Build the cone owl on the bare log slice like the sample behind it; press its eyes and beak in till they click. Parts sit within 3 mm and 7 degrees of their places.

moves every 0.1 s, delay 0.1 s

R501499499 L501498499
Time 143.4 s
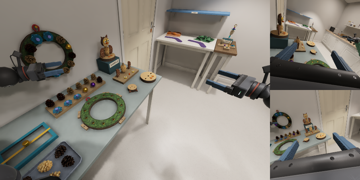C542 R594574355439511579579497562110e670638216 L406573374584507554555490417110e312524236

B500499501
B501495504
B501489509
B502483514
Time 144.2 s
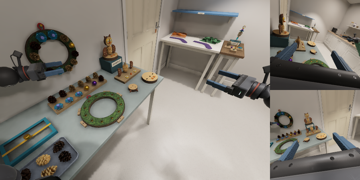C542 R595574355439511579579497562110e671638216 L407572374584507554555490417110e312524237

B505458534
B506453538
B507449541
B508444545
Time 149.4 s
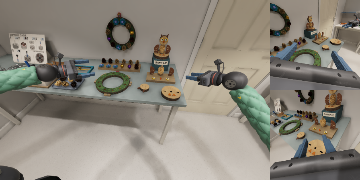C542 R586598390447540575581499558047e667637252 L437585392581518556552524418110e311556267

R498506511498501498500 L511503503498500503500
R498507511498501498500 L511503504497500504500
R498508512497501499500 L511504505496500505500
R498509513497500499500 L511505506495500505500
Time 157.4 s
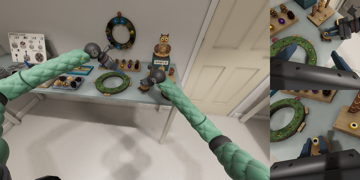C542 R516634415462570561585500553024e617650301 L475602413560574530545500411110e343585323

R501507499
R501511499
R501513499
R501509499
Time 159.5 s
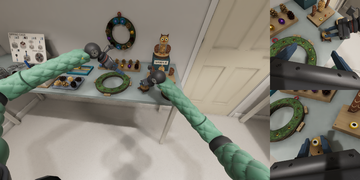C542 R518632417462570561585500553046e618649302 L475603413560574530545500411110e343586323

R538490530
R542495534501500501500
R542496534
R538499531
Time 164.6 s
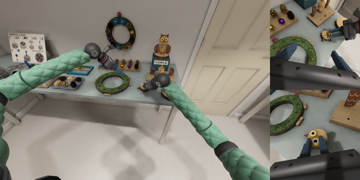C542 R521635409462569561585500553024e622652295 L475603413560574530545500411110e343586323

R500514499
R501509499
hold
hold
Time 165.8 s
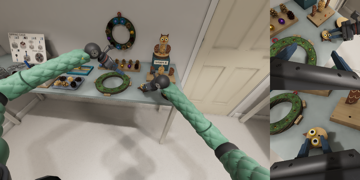C542 R521638409462569561585500553034e622653294 L475603413560574530545500411110e343586323

hold
hold
R501492499 L512502502500499501500
R503484498 L525506506500498501465
R515476497500499500500 L543511511500497500500e534512531
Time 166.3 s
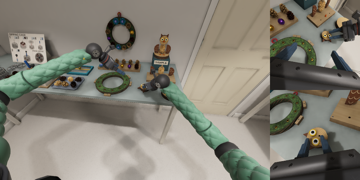C542 R522635409462569561585500553034e623652295 L480604415559574531546500411110e346587327

R529472495500498500500 L556516515500495500460
R546473493500496500500 L564518517500495500460
R559477491499495500500 L566519518500495500460
R565479489499495499500e543480480 L565518518501494500463
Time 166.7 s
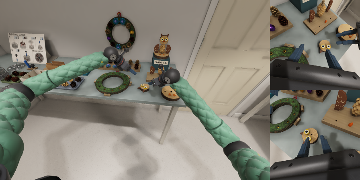C542 R539625407459570559582500557034e636645291 L504612422557575534552499415048e365594342

R565479489499495499500e542480478 L565519517501494500500
R564481489498495499500e540478478 L563518517501494500500
R567480490498494499500e540476476 L564519517500494500500
R566480490499494499500 L563519518500495500500
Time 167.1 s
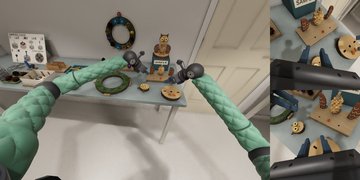C542 R565617403456572554577500563034e654635281 L531620430554575539559500419032e389601354

R565480489499495499500 L560519517500495500500
R563480489499495499500 L552518515501495500500
R563479490499495499500 L544517513501496500500
R559481490499495499500e521481482 L526515509
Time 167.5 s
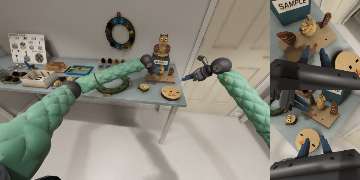C542 R589611399453573550573500568034e665627272 L551628437551575542563500423032e407604359

R555482491499495499500e517484485 L512512504500499500500
R548484492499496499500e514485488 L502506502
R540486493e510487491 L500500500
R528490495500499499500
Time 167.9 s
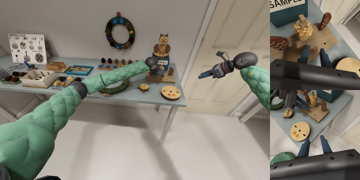C542 R611604396451574546569500573034e674618264 L556632439551575543564500423032e415606361

R515495497
R505498498
R500498499
hold
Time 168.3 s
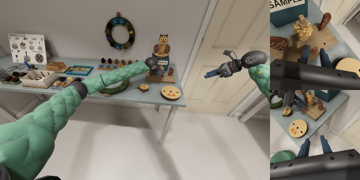C542 R618603395451574546568500573034e676616261 L556632439551575543564500423032e415607361

R498498499500500500500
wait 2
R498498499 L498498499
R497498500 L497498500
hold
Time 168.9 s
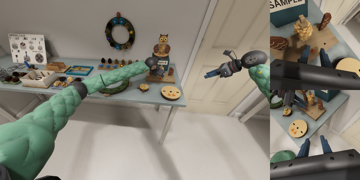C542 R617603395451574546568500573034e676616261 L556632439551575543564500423032e415607360

hold
hold
L501507500500500500491
L503515502
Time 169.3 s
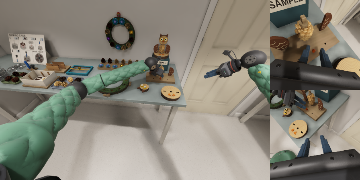C542 R617603396451574546568500573034e676616261 L556633439551575543564500423032e415607360

L504517503
L503511502
L501506500
L499501499501499499500
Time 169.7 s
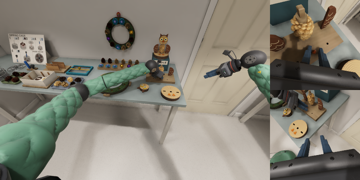C542 R617603396451574546568500573034e676616261 L557639440551575543564500423023e417609360

hold
L499498499500500500477
hold
hold
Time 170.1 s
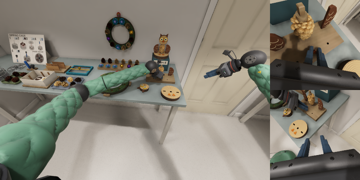C542 R617603396451574546568500573034e676616261 L557639441551575543565500424013e417610360

hold
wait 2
L499495499
L499491499
L499486499
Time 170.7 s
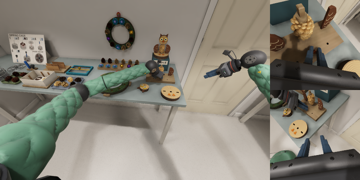C542 R617603396451574546568500573034e676616261 L557638441551575543565500424013e417609360

L498482498
L494480495
L488482491
L476488483e478497497
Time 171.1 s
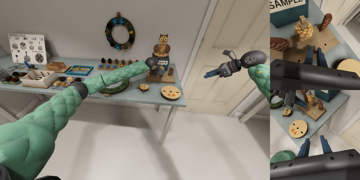C542 R617603396451574546568500573034e676616261 L555631439551575543565500424013e414607360

L464493475e465500491
L456497469e457503486
L454498466
L454500466
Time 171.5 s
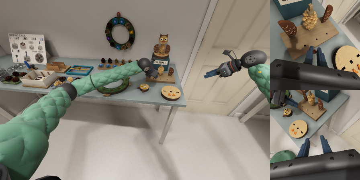C542 R617602396451574546568500573034e676616261 L542629429551574544565500424013e401606357

L455501467
L457501468
L462502472
L473503481
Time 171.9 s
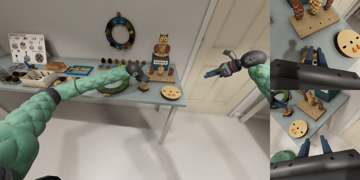C542 R617602396451574546568500573034e677616261 L524630416551574544565500424013e382607348

L486505490
L495503496
hold
hold
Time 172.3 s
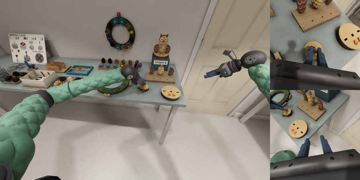C542 R617603396451574546568500573034e677616261 L519632412551575543565500424013e374607343

hold
L504499504
L510500508
L511500509
R499499499 L507500506501500500500
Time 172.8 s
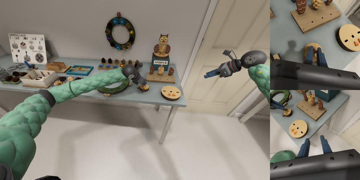C542 R617602396451574546568500573034e677616261 L522632414551575543565500424013e378608345

L502503502e506501503
L499507499
L498508499
L499509499
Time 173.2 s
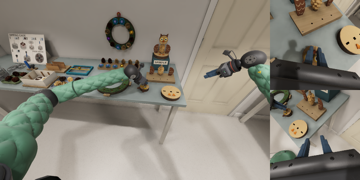C542 R617602396451574546568500573034e677616261 L523634416551574544565501424013e378609345

L500511499
L499513499
L499509499
L498507499
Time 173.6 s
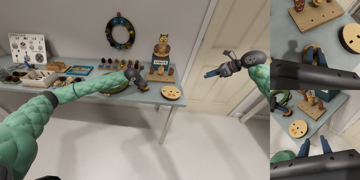C542 R617602396451574546568500573034e677616261 L523638416551574544565501424013e378611344

hold
hold
L499503499
L499499499499500501510
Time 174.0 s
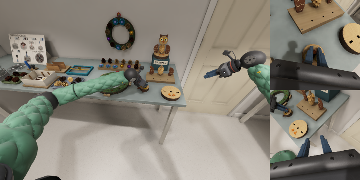C542 R617603396451574546568500573034e676616262 L523638416552573544565501424013e378611344

L499498499499500501506
hold
hold
hold
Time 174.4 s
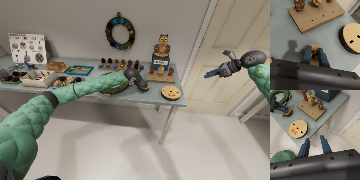C542 R617602396451574546568500573034e677616261 L523638416551574544565501424019e379610344

hold
hold
L499492499
L500485501500499499515
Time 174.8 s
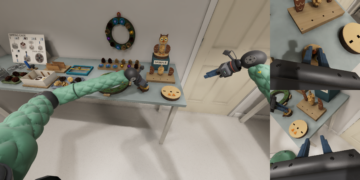C542 R617602396451574546568500573034e677616261 L523637416551574544565501424019e379610344

L506478507501497499500
L514476514501495499540
L526478526502492498540e536496521
L534483535503488498529
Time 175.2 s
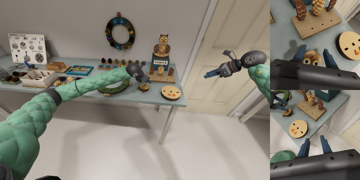C542 R617602396451574546568500573034e677616261 L529628422549573548570500428074e386608350

L539485540504486498500
L539486540504486497500
L539486541504486497500
L538488540504487497500
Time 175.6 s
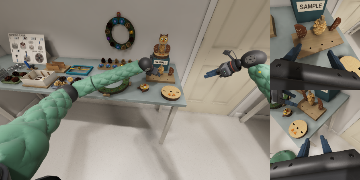C542 R617602396451574546568500573034e676616261 L545623439541569560583501444084e408609358

L532494535503490498500
L525501530502492498500
L514505521
L507506513
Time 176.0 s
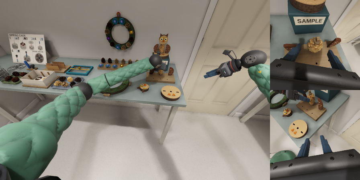C542 R617602396451574546568500573034e676616261 L556623452535566566588500453084e424608361

L501504506
hold
hold
hold
L502503503501500500494
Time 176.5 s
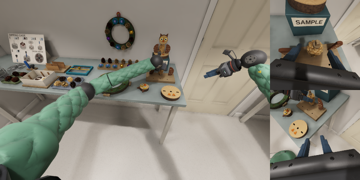C542 R617602395451574546568500573034e676616261 L557625454535566566588500453084e426609361

L504508509501500500490
L506513513e518500502
L506513513
L505510510
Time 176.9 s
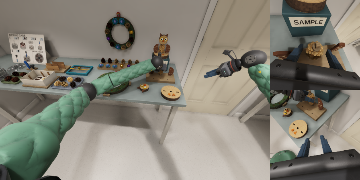C542 R617602396451574546568500573034e676616261 L559629458535566567588501453074e429609362

L503505505
hold
hold
L498498499500500500466
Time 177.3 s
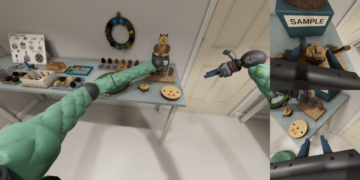C542 R617602395451574546568500573034e676616261 L560632460535566567588501453074e431609362

hold
L499498500
hold
hold
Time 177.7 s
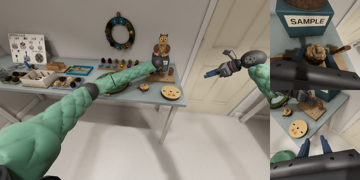C542 R617602396451574546568500573034e676616261 L560632460535566567588501453055e431609362

hold
L499494499
L499489499
L499481498
L499476496
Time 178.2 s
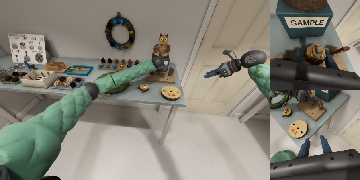C542 R617602395451574546568500573034e676616261 L560630460535566567588501453055e431609362

L499477487
L499481475
L500488457
L501495444
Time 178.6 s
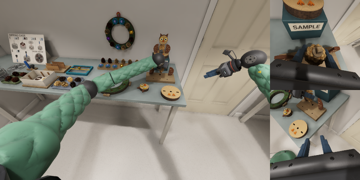C542 R617602395451574546568500573034e676616261 L560621453535565567588501453055e428607362

L501499436
L500499435500501500500e491513493
L501499435e493512493
L501499436e497512493
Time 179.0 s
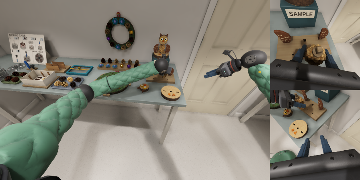C542 R617602396451574546568500573034e676616261 L561621428536565567588501452055e422613359

L501500439
L501503444
L500504463
L500504479499501500500
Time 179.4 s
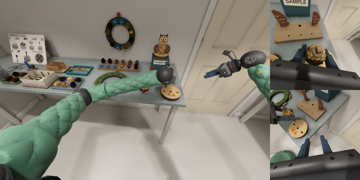C542 R617603396451574546568500573034e676616261 L562622404536565567588501452055e421618356

L499502492
hold
hold
hold
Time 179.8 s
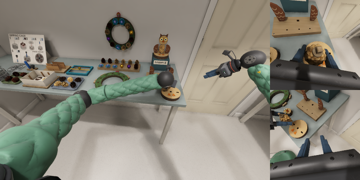C542 R617603396451574546568500573034e676616261 L562623401536566566588500452055e421619356

L512499501
L524501502
L525501502
L516501501
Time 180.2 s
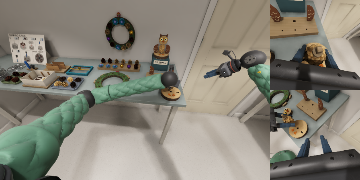C542 R617603396451574546568500573034e676616261 L569624402536566566588500452055e428619357

L506502500501500500500
L500504499
L498506499
L499507500
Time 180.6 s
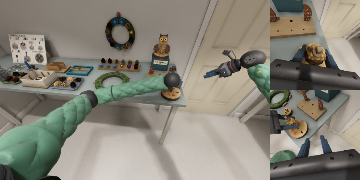C542 R617603396451574546568500573034e676616261 L571626402536566566588501452055e430620356

L499510500
L499512499
L499508499
L499502499
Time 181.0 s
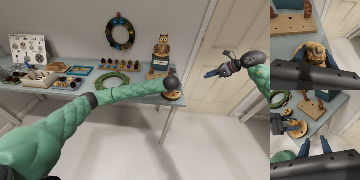C542 R617603396451574546568500573034e676616261 L571631402536566566588501452055e429622355

hold
hold
L499499499500500500529
hold
hold
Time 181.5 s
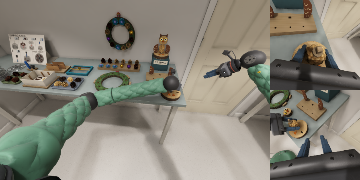C542 R617603396451574546568500573034e676616261 L571631402536565566588501452067e429623355

hold
hold
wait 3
L496493493e500496503
L492486487
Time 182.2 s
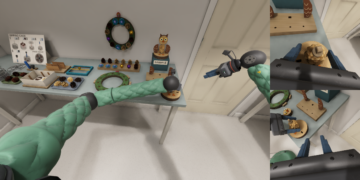C542 R617603396451574546568500573034e676616261 L571631402536566566588501452084e428622355

L487476478
L482469474499498500500
L480465484496493498500
L480465501493486497486e507490506
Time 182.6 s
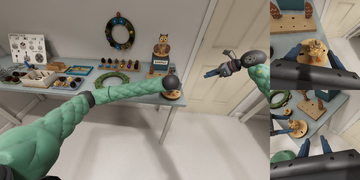C542 R617602396451574546568500573034e676616261 L567622394536566566588501452084e426620356

L481468521489477495500e511472515
L481471537485470493462e510452524
L481477546483466492500e507441526
L479484547483465491485e506440523
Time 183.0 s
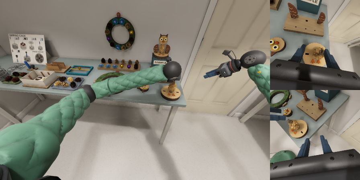C542 R617603396451574546568500573034e676616261 L559610401521573565598488481049e428609362

L479488547483464491500e508449517
L479490547483464491500e514469510
L481494545483464491500e523488505
L482498544483464491500e523486505
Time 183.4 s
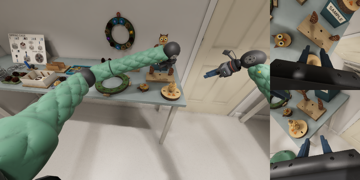C542 R617602396451574546568500573034e676616261 L551605422501587550591478536034e430588369

L483500545482464491500e525487504
L482500546483464491500e529493502
L484508543483465491500e534501500
L485516542484466492500
